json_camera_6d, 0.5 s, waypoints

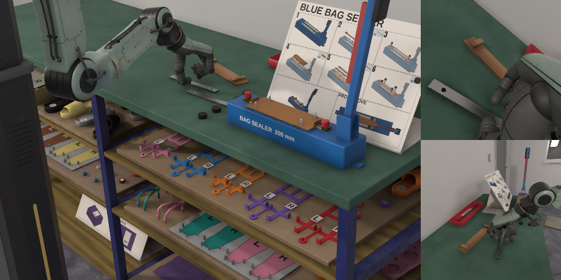R -45 -169 2035, 9 87 49, 72 -40 57, 11, tips 23 35 129, 23 78 130, 8 53 90, -13 48 80. Base. Camera 795, -5 -89 -46
{"arm": {"position": [-0.045, -0.169, 2.035], "rotation": [-0.684, -0.303, 0.663, 0.723, -0.395, 0.566], "gripper": 0.011, "thumb": [0.023, 0.035, 0.129], "index": [0.023, 0.078, 0.130], "middle": [0.008, 0.053, 0.090], "ring": [-0.013, 0.048, 0.080]}, "base": [0.000, 0.000, 0.000]}

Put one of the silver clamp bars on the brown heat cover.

{"arm": {"position": [-0.044, -0.159, 2.042], "rotation": [-0.723, -0.285, 0.629, 0.685, -0.413, 0.600], "gripper": 0.012, "thumb": [0.023, 0.034, 0.129], "index": [0.023, 0.078, 0.130], "middle": [0.008, 0.053, 0.089], "ring": [-0.013, 0.049, 0.079]}, "base": [0.000, 0.000, 0.000]}
